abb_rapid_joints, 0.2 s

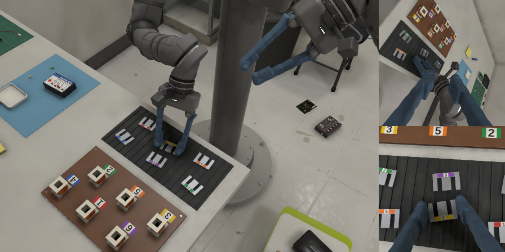R joints 30 3 -52 105 141 127 2, 507 38 21, 45 5 -89, 12 -99 0, 46. L joints 28 49 1 141 -134 110 46, 433 200 308, 49 -57 -66, 19 -66 72, 25. Camera 911 340 748, -53 -31 -79, -52 86 0
T_ROB_R: MoveAbsJ [29.6,3.0,-51.6,104.9,140.7,127.5,1.7], vmax, fine, tool0;
T_ROB_R: g_MoveTo 46.5;
T_ROB_L: MoveAbsJ [28.2,49.4,1.3,141.1,-133.8,110.3,46.0], vmax, fine, tool0;
T_ROB_L: g_MoveTo 25.0;

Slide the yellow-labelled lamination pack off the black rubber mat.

T_ROB_R: MoveAbsJ [29.5,2.7,-54.4,105.9,136.4,132.1,4.8], vmax, fine, tool0;
T_ROB_R: g_MoveTo 44.3;
